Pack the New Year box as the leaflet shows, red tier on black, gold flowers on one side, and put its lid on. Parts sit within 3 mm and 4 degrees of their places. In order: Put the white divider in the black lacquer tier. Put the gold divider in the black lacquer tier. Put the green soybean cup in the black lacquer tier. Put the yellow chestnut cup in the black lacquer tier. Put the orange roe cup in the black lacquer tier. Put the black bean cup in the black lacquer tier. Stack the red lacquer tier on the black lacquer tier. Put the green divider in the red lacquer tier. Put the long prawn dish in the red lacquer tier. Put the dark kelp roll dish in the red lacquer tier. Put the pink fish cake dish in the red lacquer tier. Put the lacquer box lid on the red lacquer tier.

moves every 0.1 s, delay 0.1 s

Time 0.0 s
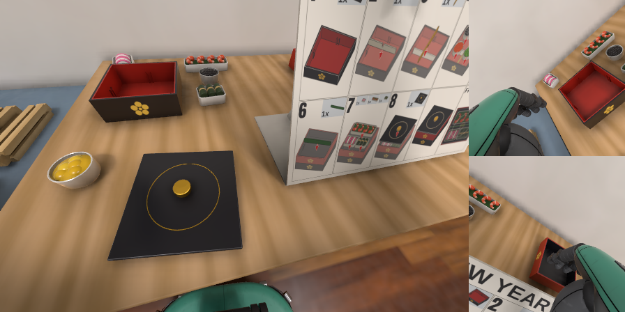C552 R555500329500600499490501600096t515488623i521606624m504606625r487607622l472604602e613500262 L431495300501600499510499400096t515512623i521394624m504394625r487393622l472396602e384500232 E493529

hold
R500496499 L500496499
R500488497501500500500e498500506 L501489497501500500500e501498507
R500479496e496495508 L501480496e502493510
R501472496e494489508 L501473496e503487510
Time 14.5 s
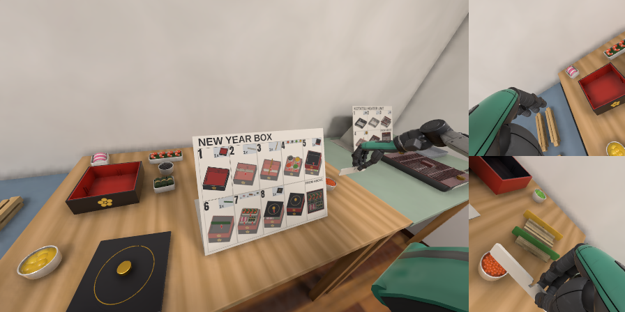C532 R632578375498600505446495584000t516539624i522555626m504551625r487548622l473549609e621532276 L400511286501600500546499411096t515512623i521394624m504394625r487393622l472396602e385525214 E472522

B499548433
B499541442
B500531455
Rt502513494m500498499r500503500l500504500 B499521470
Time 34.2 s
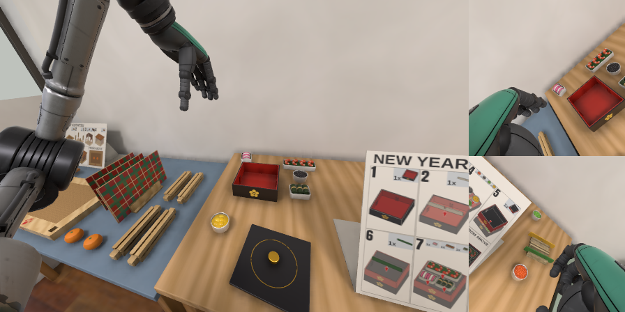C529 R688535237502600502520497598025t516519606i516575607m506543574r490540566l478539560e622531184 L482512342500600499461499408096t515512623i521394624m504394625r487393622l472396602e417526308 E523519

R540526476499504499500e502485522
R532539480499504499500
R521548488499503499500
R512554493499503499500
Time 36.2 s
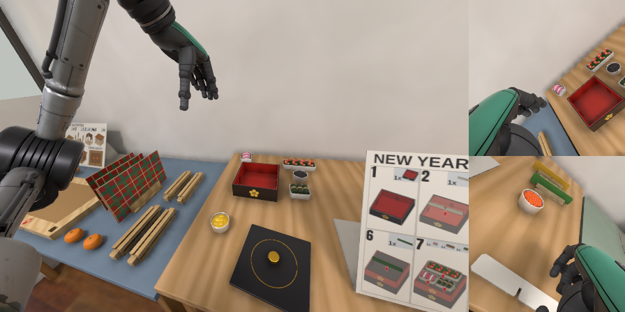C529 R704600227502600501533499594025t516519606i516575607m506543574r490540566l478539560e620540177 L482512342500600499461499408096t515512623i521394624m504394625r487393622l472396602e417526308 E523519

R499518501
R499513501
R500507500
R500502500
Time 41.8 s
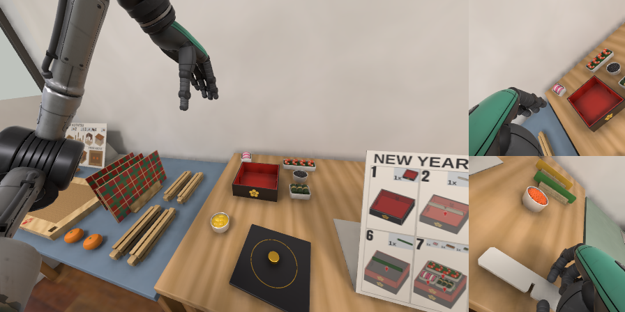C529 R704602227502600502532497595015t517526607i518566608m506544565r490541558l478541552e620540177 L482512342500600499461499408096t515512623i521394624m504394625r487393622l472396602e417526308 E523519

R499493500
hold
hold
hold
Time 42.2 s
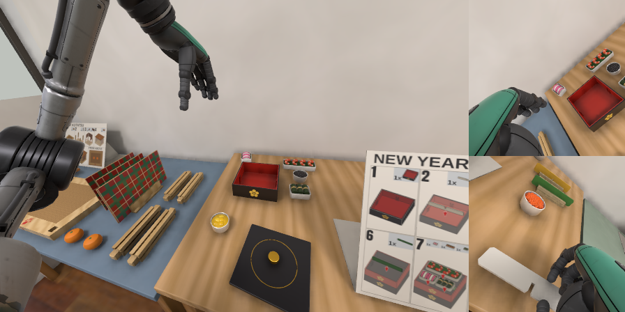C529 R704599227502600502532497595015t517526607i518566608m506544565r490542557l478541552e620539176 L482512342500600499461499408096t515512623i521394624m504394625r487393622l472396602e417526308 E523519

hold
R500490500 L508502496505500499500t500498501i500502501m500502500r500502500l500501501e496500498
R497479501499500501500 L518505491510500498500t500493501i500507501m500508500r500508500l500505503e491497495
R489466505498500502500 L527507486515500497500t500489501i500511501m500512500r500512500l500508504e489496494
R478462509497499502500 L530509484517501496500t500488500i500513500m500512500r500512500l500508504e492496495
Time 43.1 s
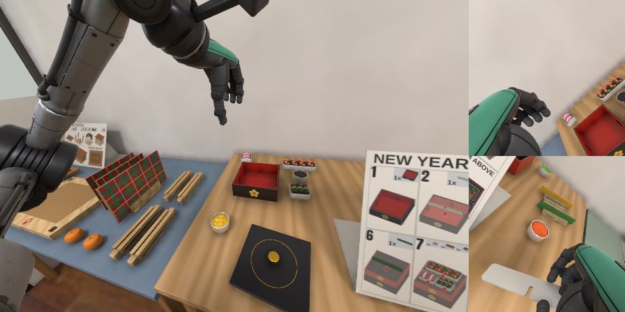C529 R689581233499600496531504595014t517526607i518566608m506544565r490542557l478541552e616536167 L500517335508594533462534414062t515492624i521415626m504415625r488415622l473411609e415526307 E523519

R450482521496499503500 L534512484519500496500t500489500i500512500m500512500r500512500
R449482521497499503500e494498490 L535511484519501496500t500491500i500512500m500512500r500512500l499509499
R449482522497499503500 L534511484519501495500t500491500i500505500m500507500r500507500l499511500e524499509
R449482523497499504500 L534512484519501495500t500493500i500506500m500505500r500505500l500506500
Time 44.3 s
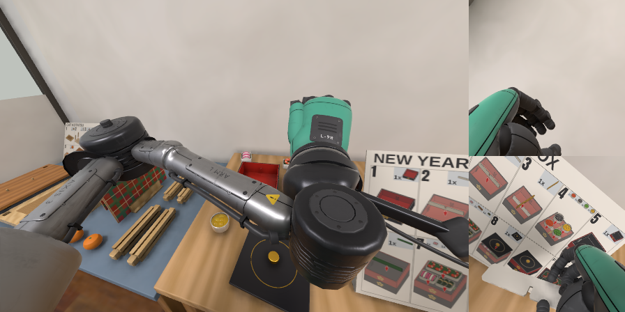C529 R626559260488597481526522594014t517526607i518566608m506544565r490542557l478541552e616533168 L538528320520545587472588461021t515471624i521435625m504435625r488434622l472432609e451527316 E523519

R454481530497499503500 L500500500500500500500
R455481532497499503500
R457482534496499503500e515505556
R459482536496499503500
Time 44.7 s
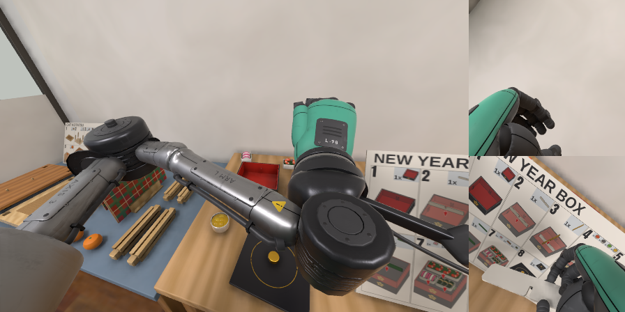C529 R608551273485596476524527593014t517526607i518566608m506544565r490542557l478541552e623536187 L539528320520545587472588461022t515472624i521435625m504435625r488434622l472432609e451527316 E523519

R460481537496499502500
R460482538496499503500
R460482538497499503500
R461482539497499502500t499503498i501495499e489490557
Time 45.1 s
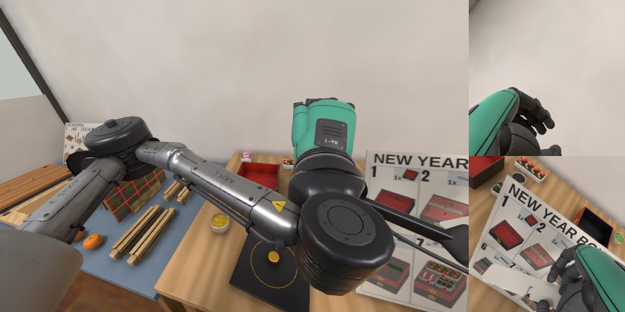C529 R593544288482594471522533592014t517526607i518566608m506544565r490542557l478541552e623535212 L539529320520545587472588461022t515472624i521435625m504435625r488434622l472432609e451527316 E523519

R460482538497499502500e485481551
R460482538497499502500e481473546
R461482538497499502500e477471543
R461482538497500502500e473476543
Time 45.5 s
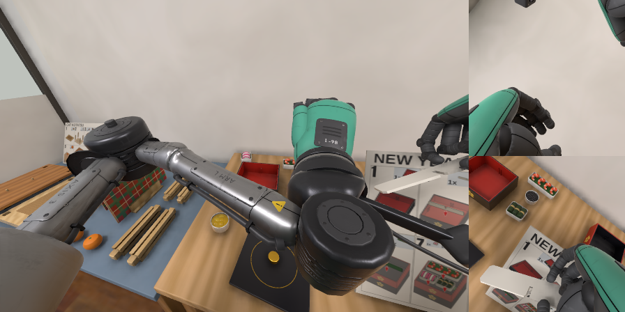C529 R577537303480592466520538590014t517526607i518566609m506544565r490542557l478541552e616526232 L539528320520545587472588461022t515472624i521435625m504435625r488434622l472432609e451527316 E523519

R461482538497500503500e469476541
R461483538497499503500e465473538
R461481538497499503500e460474536 Le500497499
R461486537497499503500e456480536
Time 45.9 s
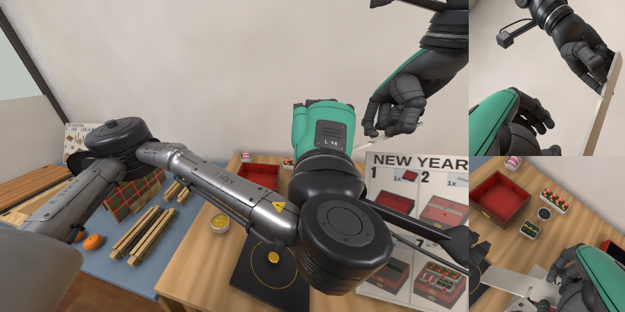C529 R562530319477589460518544588014t517526607i518566609m506544565r490542557l478541552e601516248 L539529320520545587472588461022t515472624i521435625m504435625r488434622l472432609e451527316 E523519

R466502533496499503500
R474516528497499502500t501503499i501494498
R485525516498500502500t501503500i500496499
R494522506499500501500t501501501i500499501m500499510r500498509l501498508
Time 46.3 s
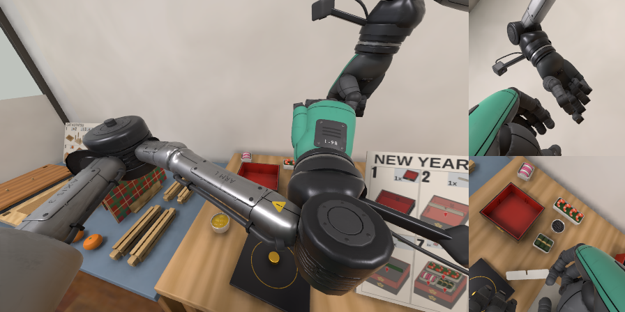C529 R551533329476586456515549586008t517529605i519560607m506544565r490542557l478541552e590514257 L539529320520545587472588461022t515472624i521435625m504435625r488434622l472432609e451527316 E523519

R500512500t500504501i500497501
Rt500504501i500496501
Rt500504500i500495500
Rt500504500i500495500
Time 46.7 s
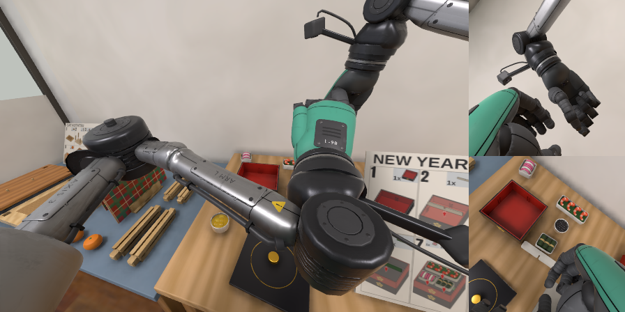C529 R550537329475586455515549586001t518534607i519556608m506543574r490540566l479539560e590517258 L539529320520545587472588461022t515472624i521435625m504435625r488434622l472432609e451527316 E523519

Rt500504500i501495500
hold
Rt500503500 L499500502500501500500
Rt500503500 L496501508499503498500
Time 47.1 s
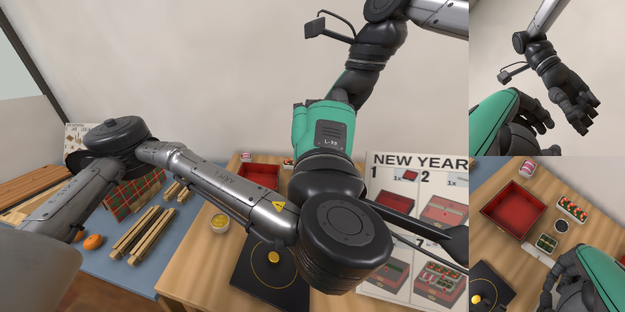C529 R550537329475586455515549586000t518538607i520551608m506543574r490540566l479539560e590517258 L538529320521545587472588461022t515472624i521435625m504435625r488434622l472432609e450527316 E523519

Rt500504500 L493503516499505497500
Rt500505499 L495506521499504497500
Rt500502498i500497498m500500499r500500499l500500499 L499508521500503498500t500497500i500503500m500503500r500503500l500504500
Rt500502498m500500497r500500497l500500498 L503508517t500498500i500501500m500501500
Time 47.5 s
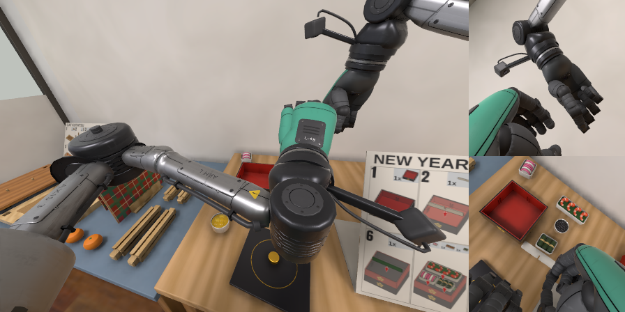C529 R550537329475586455515549586000t517540607i519552609m506543574r490540566l479539560e590517258 L537531327527545585473588462021t515471624i521435625m504435625r488434622l472432609e442530316 E523519

Rl500500497 L504507513t500501500r500501500l501500500
Rm500500497r500500497 L503504507t499500500i500501500m500501500r500501500l501501500
Rm500500497r500501498l501501498 Lt500493498i500504499m500502499
Rm500500497r500501498l501501498 Lt500498500i500501500m500501500l500501500
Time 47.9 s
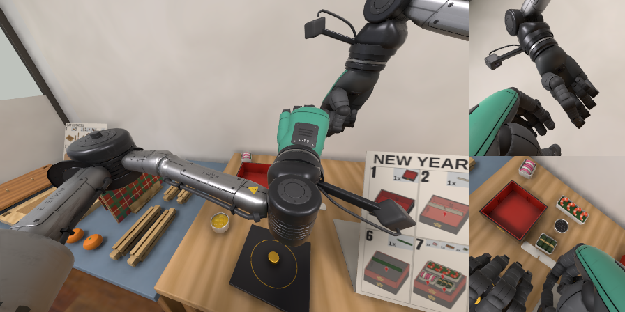C529 R550537329475586455515549586000t517540606i519551608m506543570r490540562l479539557e590517258 L538533331527545585473588462017t515469624i521438625m504437625r488437622l473435609e440532316 E523519

Lt501498500i500501500m500501500r500505500l500505500
Rl500500499 Lt500504502i500498501m500499501r500503500l500503500
Ri501498499 Lt500498501i500503500m500504500r500505500l500504500
Rt501502499 Lt500497500i500504500m500505500r500505500l500504500
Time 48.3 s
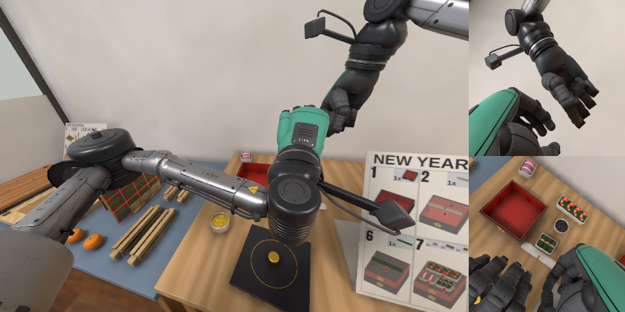C529 R550537329475586455515549586000t517540606i519551608m506543569r490541561l479540555e590517258 L538533331527545585473588462016t515469625i521438625m504438625r488441622l473439609e440532316 E523519

Lt500494500i500505500m500505500r500505500l500504500
Lt500495500i500504500m500505500r500505500l500504500
Lt500496500i500505500m500505500r500505500l500504500
Lt500495500i500505500m500505500l500504500
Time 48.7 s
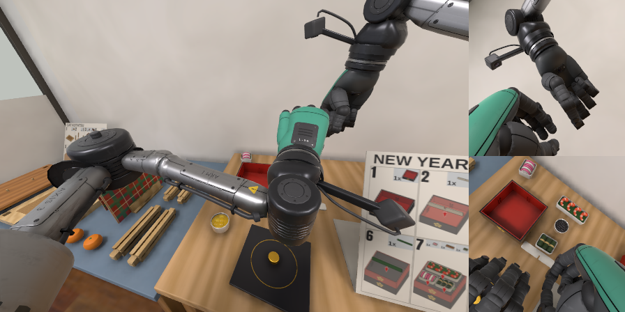C529 R550537329475586455515549586000t518540606i520551608m506543569r490541561l479540555e590517258 L538533331527545585473588462003t515462625i521444625m504445625r488447622l472444609e440532316 E523519

Rt500501499i500499499 Lt500495500i500505500m500505500l500503500
Lt500497500i500502500m500501500
Lt500492497i500505498m500503499
Lt501486494i499509497m500504498
Rt500502499 Lt502484493i499510496m500505497
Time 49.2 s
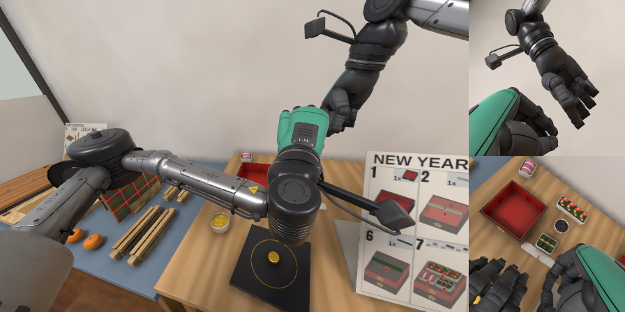C529 R550537329475586455515549586000t518539606i520551608m506543569r490541561l479540555e590517258 L538533331527545585473588462000t515458624i521448625m504449625r488449622l472447609e440532316 E523519

Ri500498499 Lt501494498i499505498m500502499
Lt501498500i500503499m500501500
Lt500499499
Rt500498500i500502500 Li500503499
Rt499489502i498514501m500500502r500500502l500500502
Rt499481501i498522500m500500505r500501503l500500503 Li500502499
Rt499482501i497521500m500500505r500501503
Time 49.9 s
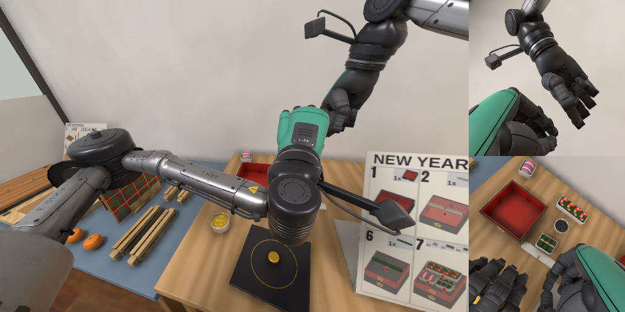C529 R550537329475586455515549586000t517536607i519555608m506543569r490541561l478540555e590517258 L538533331527545585473588462000t515458623i521448625m504451625r488449622l472447609e440532316 E523519

Rt499489500r500500502l500500502
Rt499495499
Rt500498499r500499501
Rr500499501 Lt501496500i499503499
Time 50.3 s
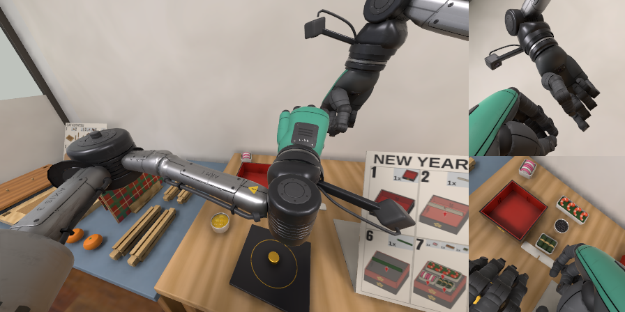C529 R550537329475586455515549586026t516519607i516576608m506543574r490541565l478540559e590517258 L538533331527545585473588462000t515458623i521448625m504451625r488449622l472447609e440532316 E523519

R501494503l501499501
R504486507
R507475513
R510468517
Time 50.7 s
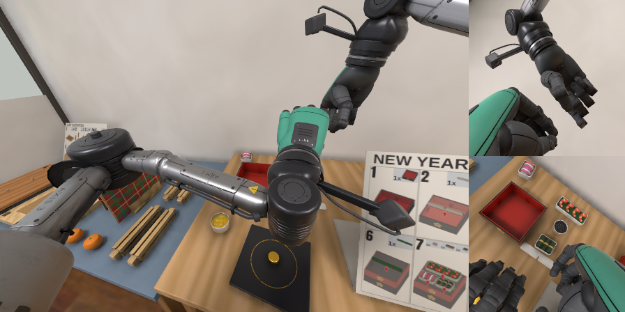C529 R551533331475586455515549586027t516518607i516576608m506543574r490540566l479539560e586514260 L538533331527545585473588462000t515458624i521448626m504450625r488449622l472447609e440532316 E523519

R509469516
R506476511 Li500503499
R503486506
hold
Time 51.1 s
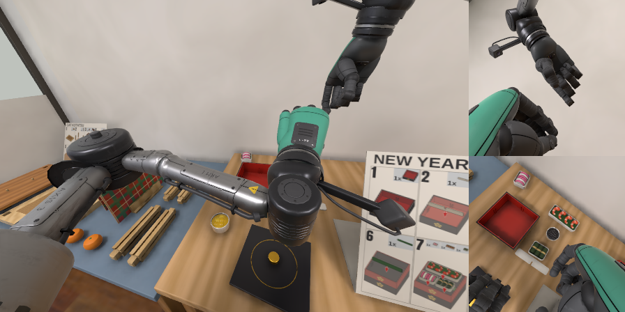C529 R554523337474586455515549586027t516518607i516576608m506543574r490540566l479539560e574508263 L538533331527545585473588462000t515458624i521448626m504450625r488449622l472447609e441532316 E523519

R501499501
hold
hold
L496505506496499501500e495498499
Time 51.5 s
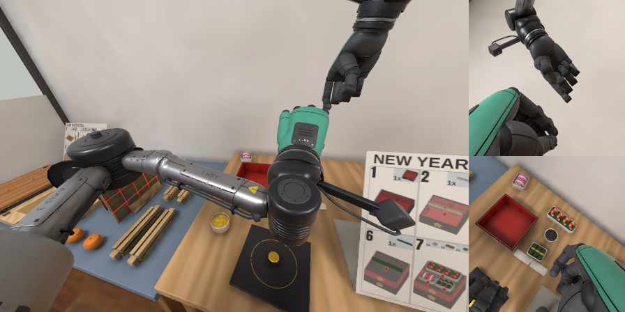C529 R555522337475586455515549586027t516518607i516576608m506543574r490540566l479539560e571507263 L538533331527545585473588462000t515457624i521447626m504450625r488449622l472447609e440532316 E523519

L493512514491498502500
L489519523486497502500
L487525528483496503500
L484527532482496503500
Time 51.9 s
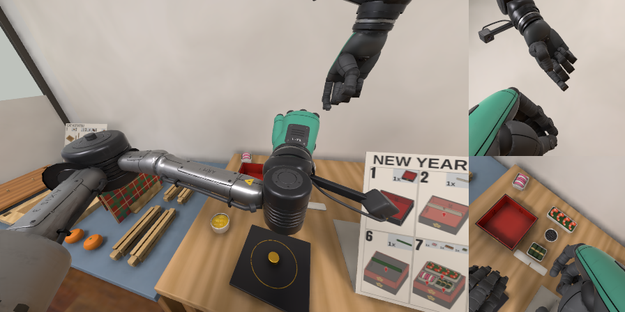C529 R555522338475586455515549586027t516518607i516576608m506543574r490540566l479539560e571507264 L536538336524554581472583452000t515457624i521447626m504450625r488449622l472447609e437533316 E523519

L484527533482495503500
R500499499 L484528533481495503500e483505497
L485528532481496504500e487502497
L484528533481496504500e488503497
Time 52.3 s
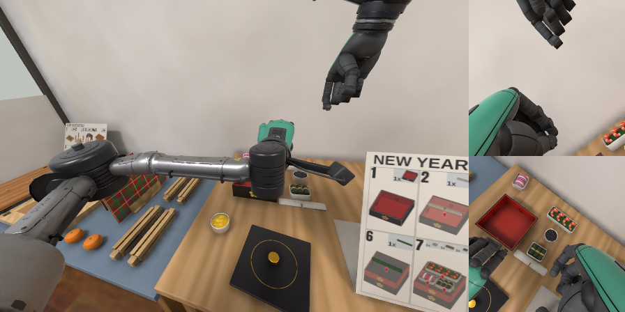C529 R555522338475586455515549586027t516518607i516576608m506543574r490540566l479539560e571507263 L530550348517574565473567431000t515457624i521447626m504450625r488449622l472447609e430536314 E523519

L484527533481495503500e492504497
L484528533481495503500e495504498
L484528532482495503500t500497498
L484529533482496504500
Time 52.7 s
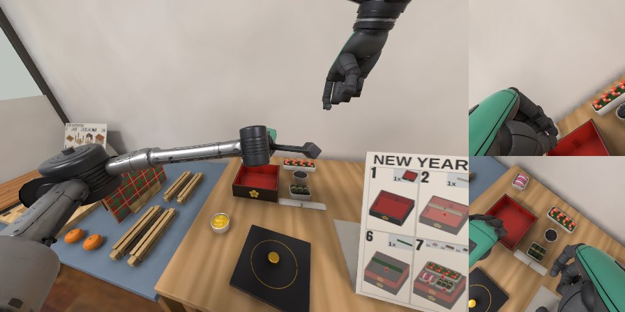C529 R555522338475586455515549586027t516518607i516576608m506543574r490540566l479539560e571507263 L523563362509591541475542413000t515457624i521447626m504450625r488449622l472447609e427538313 E523519

L484529534482496503500
L484528533482496503500
L485527531483495503500
L488522525486496503500
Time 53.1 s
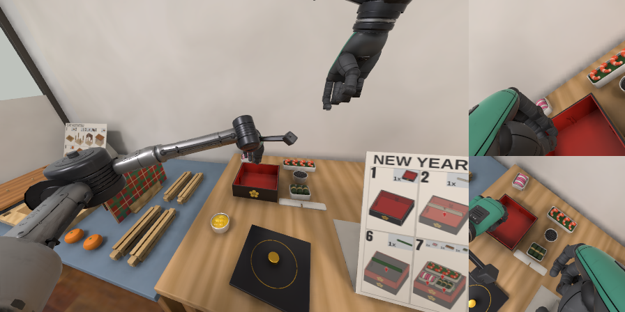C529 R555522337475586455515549586027t516518607i516576608m506543574r490540566l479539560e571507263 L516575374502598517479517404000t515458623i521448626m504450625r488449622l472447609e429541314 E523519

L491516518490497502500
L496508509
L498502503t501497499
L500499499500500500500
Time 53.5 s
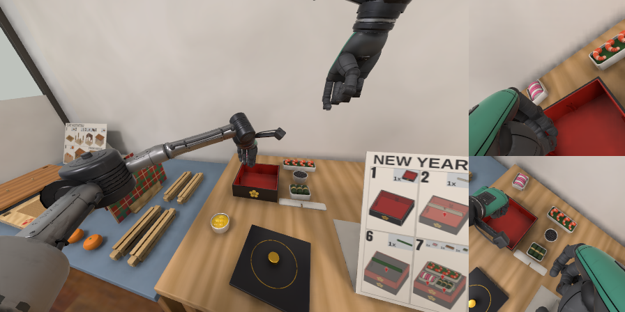C529 R555522337475586455515549586027t516518607i516576608m506543574r490540566l479539560e571507263 L513581380500600505482505402000t515458623i521448626m504450625r488449622l472447609e432541315 E523519

hold
hold
L500489500
L501477500500501500500e502489501
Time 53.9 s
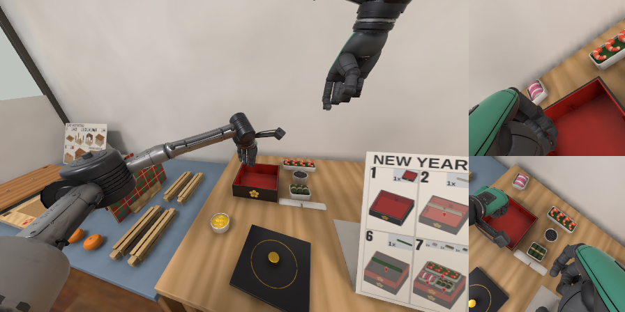C529 R555522337475586455515549586027t516518607i516576608m506543574r490540566l479539560e571507263 L513581380500600505482505402000t515458623i521448626m504450625r488449622l472447609e432541315 E523519

L504461497e503482501
L508455493501502500500
L520464483501502500500t501496500i500503499
L532483475500503500500
